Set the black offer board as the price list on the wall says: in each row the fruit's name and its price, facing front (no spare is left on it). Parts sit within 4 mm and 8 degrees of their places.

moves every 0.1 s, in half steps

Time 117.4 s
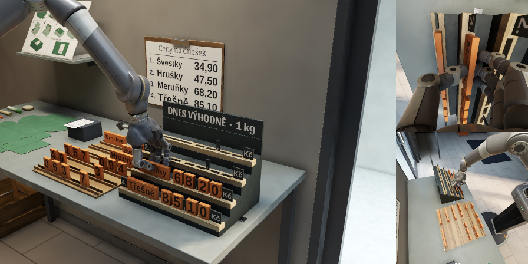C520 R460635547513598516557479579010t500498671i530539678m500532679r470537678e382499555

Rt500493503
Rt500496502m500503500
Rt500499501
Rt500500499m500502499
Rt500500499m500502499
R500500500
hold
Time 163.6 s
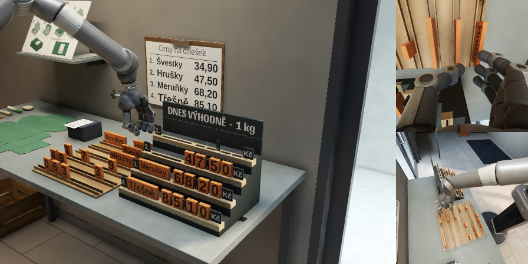C520 R442628616510599513558484580019t500494673i530539678m500536678r470537678e355503586

R514546577e512560532
R512548565504500498500e513558527
R507544539
R502536514
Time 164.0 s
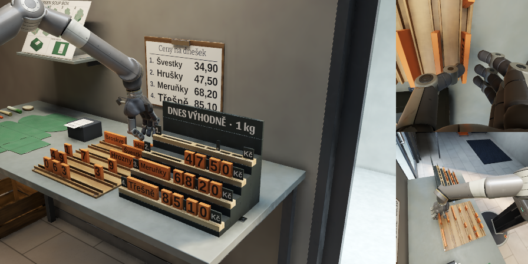C520 R444638628510599513558483580019t500494673i530539678m500536678r470537678e358516592

R502520499
hold
hold
R500498500
R500500500
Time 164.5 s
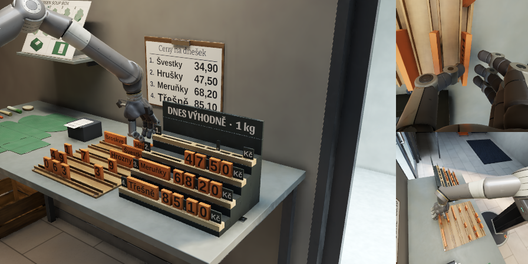C520 R444640628510598514558482580019t500494673i530539678m500536678r470537678e359517592

R500512500
R501524497
R502528499
R500528500
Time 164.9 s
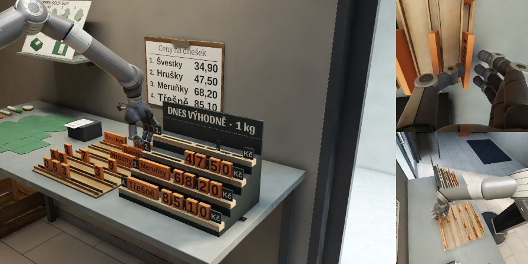C520 R444644628510598514558482580019t500494673i530539678m500536678r470537678e360520593

R498524501
R500516500
R500508500
hold
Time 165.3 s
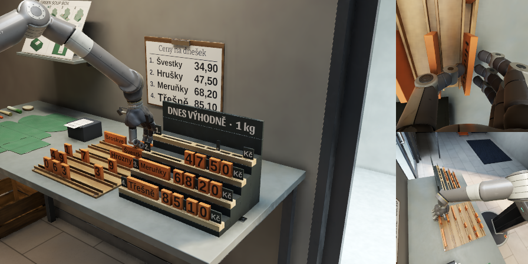C520 R444648628510598514558482580019t500494673i530539678m500536678r470537678e361522593

hold
hold
Rt500506497m500498501
hold
Rt500506497
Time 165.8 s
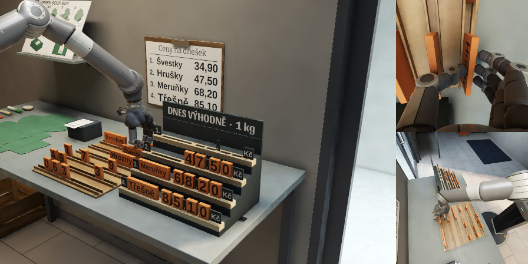C520 R444648628510598514558482580014t500498671i530539678m500535679r470537678e361522593

Rt500503498m500497500
Rm500497500
Rt500501499m500497500
Rm500497500
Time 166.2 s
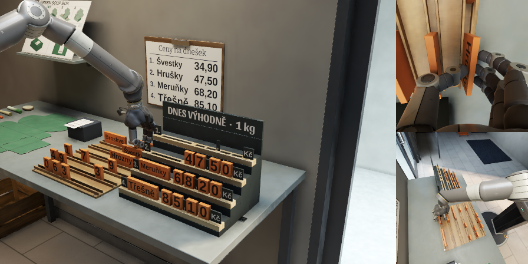C520 R444648628510598514558482580010t500500670i530539678m500533679r470537678e361522593

Rm500496499
hold
Rm500496499
hold
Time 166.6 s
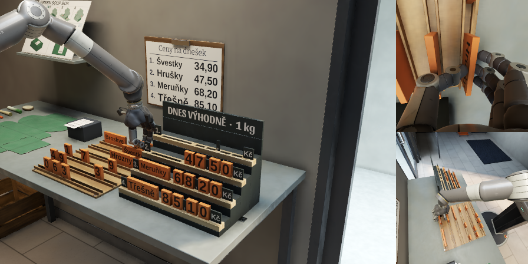C520 R444648628510598514558482580009t500499670i530539678m500531678r470537678e361522593

hold
R502484499
R502464499t500502499m500497500
R498442496
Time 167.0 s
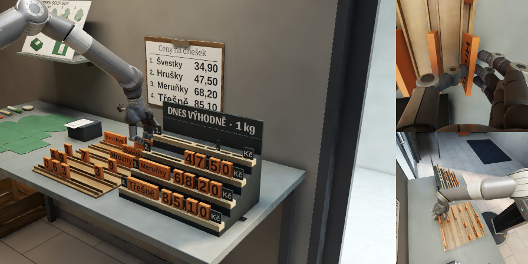C520 R444643628511598514558482580008t500499670i530539678m500531679r470537678e360519592

R497428488
R494424468e478444481
R489428443e477436475
R488436426500500500500
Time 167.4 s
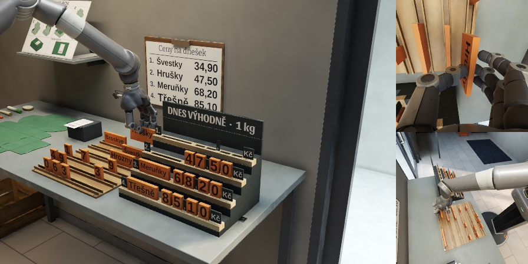C520 R442627619511598515558482580008t500500670i530539678m500531679r470537678e356507588

R486442418499500498500
R485444415
R486444416499500498500
R486444416
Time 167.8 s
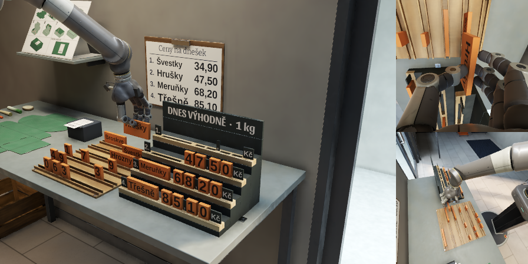C520 R439615600513598515557480580008t500500670i530539678m500531679r470537678e352491578

R486446416e477448455
R491448418497500499500
R500454423499500498500
R521464426499500498500
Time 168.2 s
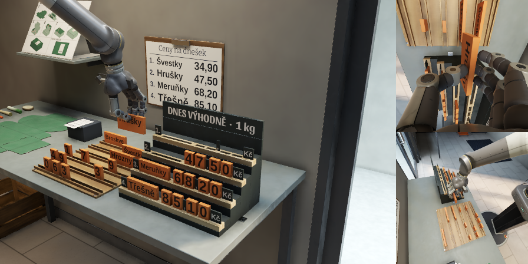C520 R437605585514598515557479580008t500500670i530539678m500531679r470537678e347480567

R544476429
R565488441499500498500
R579496446498500496500e552524494
R585500445e558532497
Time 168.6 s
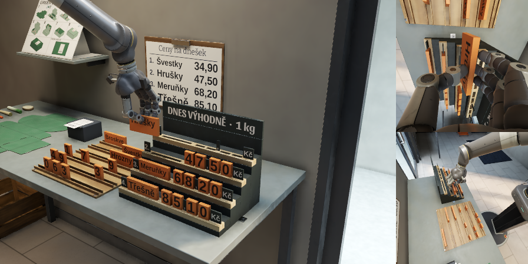C520 R453601569516598514556479580008t500500670i530539678m500531679r470537678e356481562

R584502448e562534491
R577510453501500497500e560534487
R565522459
R539540475
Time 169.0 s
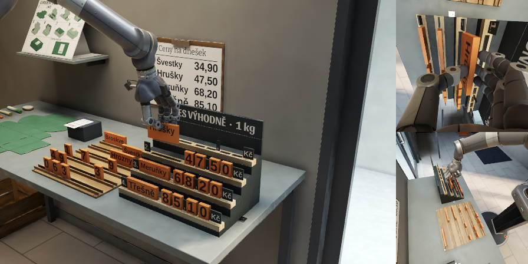C520 R469605559517598515556479580008t500500670i530539678m500531679r470537678e370489560

R517554490
R504552500
R500538500
R498520501
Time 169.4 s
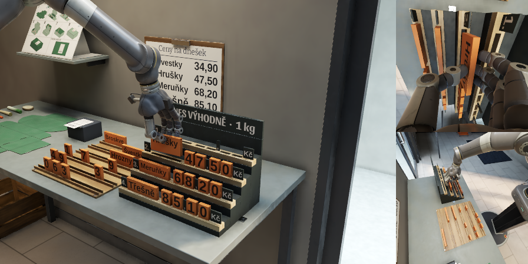C520 R470615559517597515556478580008t500500670i530539678m500531679r470537678e376495560

hold
hold
R497512499501500493500
R500524500503500488500
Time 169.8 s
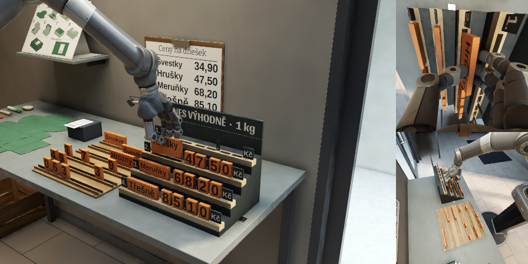C520 R470618559520597515555476580008t500500670i530539678m500531679r470537678e375494560

R498524501502500490500
R497518499
R494510505502500499500
R490504507503500503500
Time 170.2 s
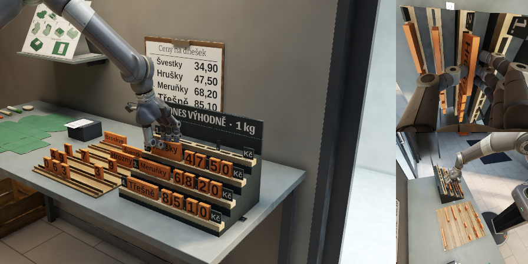C520 R469621560523596517555473579008t500500670i530539678m500531679r470537678e376494559

R495502503506500508500
R504506498508500512500
R506514495e517518499
R503518497500500500500
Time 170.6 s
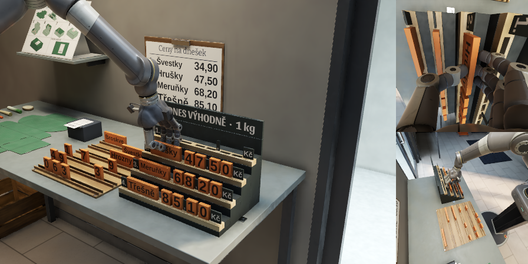C520 R470623559517596520556474578008t500500670i530539678m500531679r470537678e379497558

R499510503
hold
hold
Rt500493504m500503500
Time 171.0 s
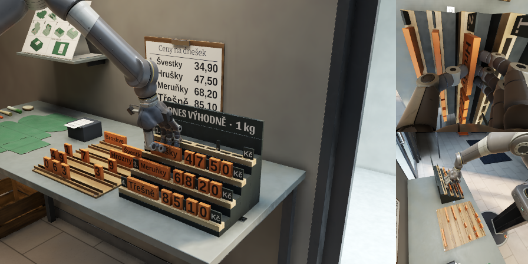C520 R470624559518596520556473578008t500500670i530539678m500531679r470537678e379497558

hold
hold
Rt500494503m500503500
Rt500498501
Rm500502499
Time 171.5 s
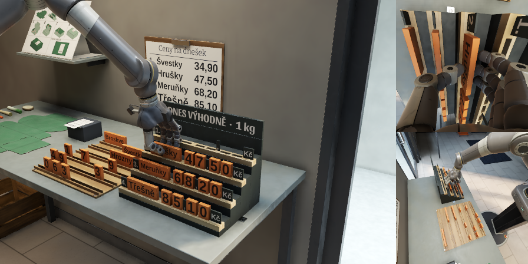C520 R469624559518596520556473579020t500492674i530539678m500535679r470537678e379497558

Rt500501499m500502499
hold
Rt500501499
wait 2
R500484500
R496466500
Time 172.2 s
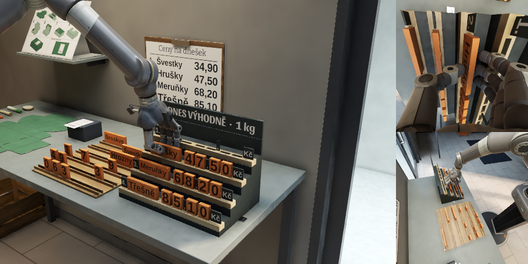C520 R469624559518596520556473579020t500493673i530539678m500537678r470537678e379497558

R478458506
R455460512497500499500
R428474520496500495500
R408488525494500496500
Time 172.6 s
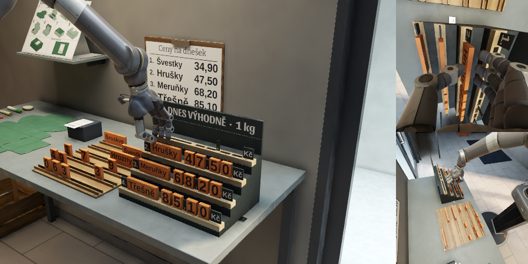C520 R460615562520596518555473579020t500493673i530539678m500537678r470537678e369487559

R398496527494502496500
R398500527493502494500e417460516
R396504528490500493500
R397504530489500494500
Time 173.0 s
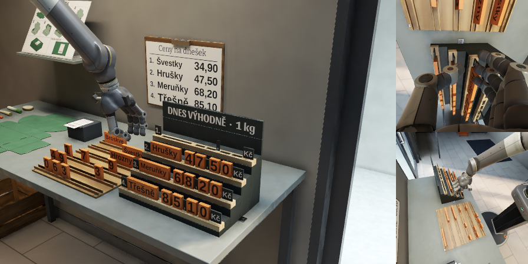C520 R437615568525596513555475580020t500493673i530539678m500537678r470537678e351478561

R399510529490500493500
R401516528490500493500
R403522528490502493500
R402524530490500493500
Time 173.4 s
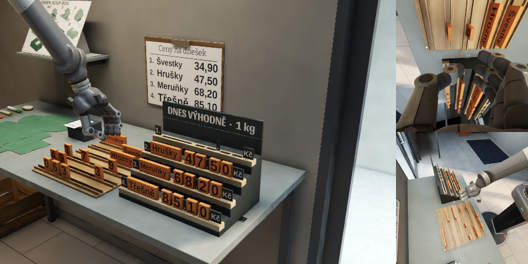C520 R415618574531595506554477581020t500493673i530539678m500537678r470537678e334473564

R403524529490500493500
R406524526490502493500e417514540
R409526527490500493500e414518538
R410526529490500493500e407524537
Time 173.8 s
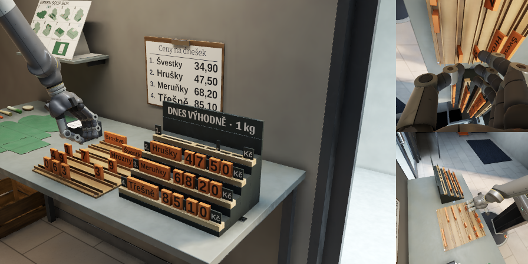C520 R394623580536593500553480583020t500493673i530539678m500537678r470537678e316476571

R409524527491500495500e398530532
R407524528493500494500e390534524
R406524526493502494500e386540515
R404524527494502496500e380544507
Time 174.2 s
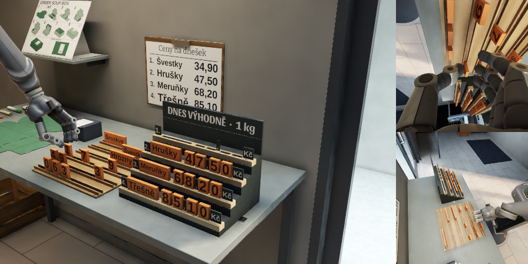C520 R376628585540592495552482583020t500493673i530539678m500537678r470537678e292484577

R412530523494500496500e392548504
R421540519497500497500e414548505
R444544513497500499500
R475540503
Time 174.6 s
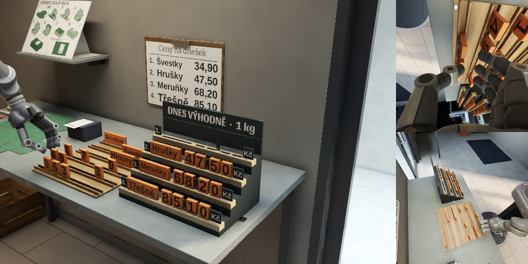C520 R357636590543590490552484584020t500493673i530539678m500537678r470537678e271495578

R493530499
R500514500
hold
hold
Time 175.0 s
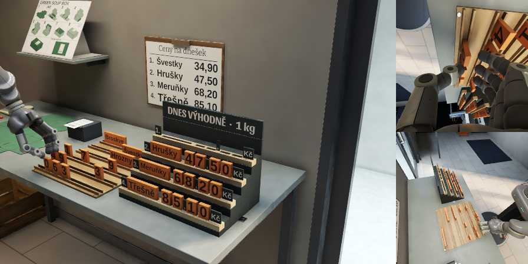C520 R356640590543590490552484584020t500493673i530539678m500537678r470537678e273497581

hold
hold
R500512500
R500524500502500499500
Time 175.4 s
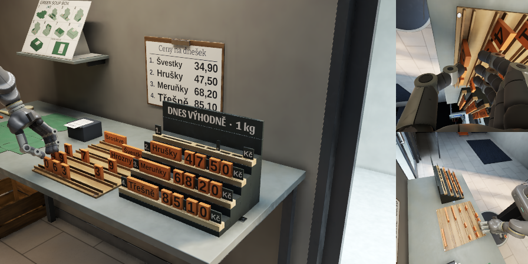C520 R356641590542590490552484584020t500493673i530539678m500537678r470537678e274497582

R502528499
R501528497
R499524498
R500516500
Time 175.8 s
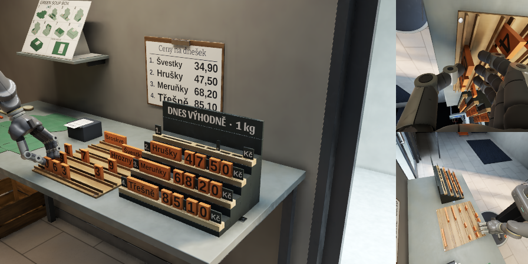C520 R356647590543590491552483584020t500493673i530539678m500537678r470537678e277500586

R500508500
hold
R500500500
hold
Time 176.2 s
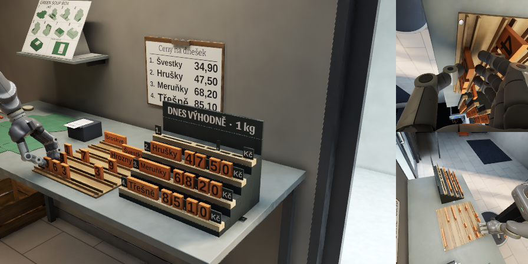C520 R356649590543590491552483584020t500493673i530539678m500537678r470537678e278501587

Rt500507496m500497500
Rm500498501
Rt500507496
Rt500505497m500497500
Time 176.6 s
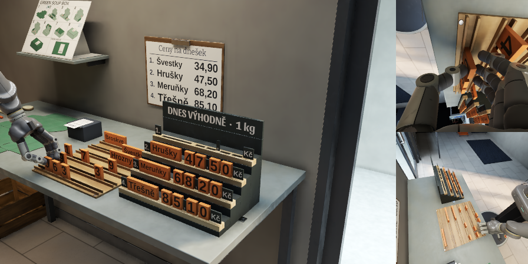C520 R356649590543590491552483584013t500499670i530539678m500535679r470537678e278501587

Rm500496500
hold
Rm500497500
Rm500496500
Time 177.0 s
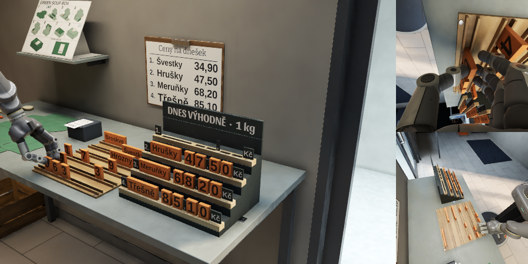C520 R356649590543590491552483584008t500501668i530539678m500533679r470537678e278501587

Rt500502500m500496499
hold
Rt500503500
hold
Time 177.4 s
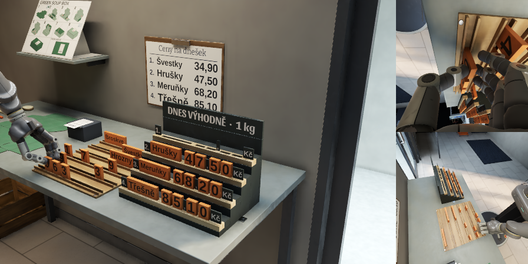C520 R356649590543590491552483584007t500502669i530539678m500532679r470537678e278501587

hold
R500484500
R500464500
R502440499
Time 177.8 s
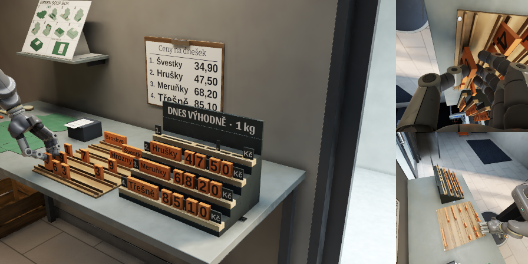C520 R356643590543590491552484584007t500502669i530539678m500533679r470537678e276498584

R504424498
R519426498
R538436496
R563448488
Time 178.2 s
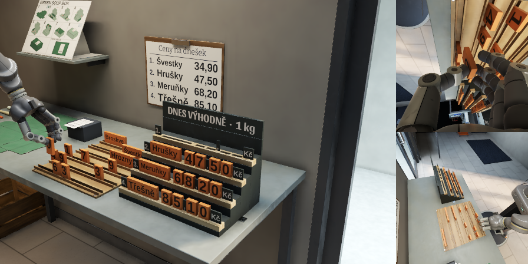C520 R361628589542590492552483584007t500502669i530539678m500533679r470537678e273489574

R583460479499500498500
R593470472
R596478469501498497500
R597480466
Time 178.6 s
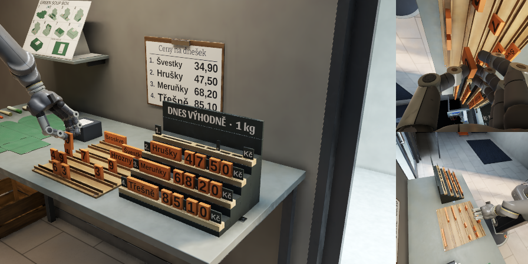C520 R382621583543590492551483584007t500502669i530539678m500533679r470537678e291482574

R596480464
R597482466503500497500
R597482466
R595480467
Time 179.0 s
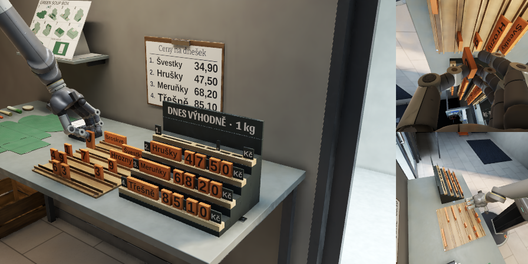C520 R404617575544589493551481584007t500502669i530539678m500533679r470537678e312477573

R594480465502498499500
R595482467504498498500
R597482466
R597480466503500497500
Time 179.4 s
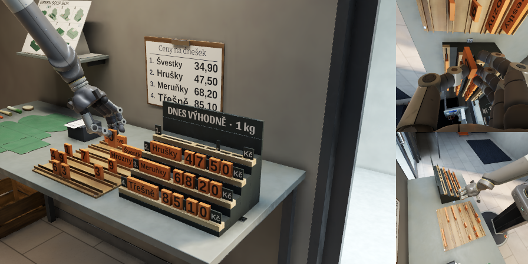C520 R425613568545589495550480584007t500502669i530539678m500533679r470537678e331474567

R596480469
R596480469e566504472
R598482468502498499500e565506470
R596482469504498498500e564508468
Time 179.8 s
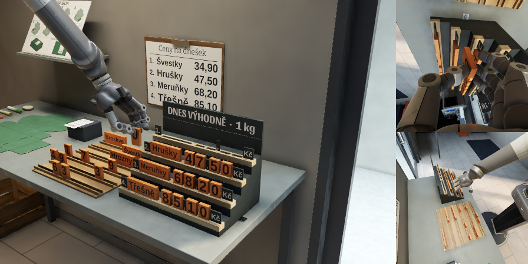C520 R444610562545589496549479584007t500502669i530539678m500533679r470537678e346475560

R596480469503498497500
R596480469503498497500
R596482469
R598480468504500498500
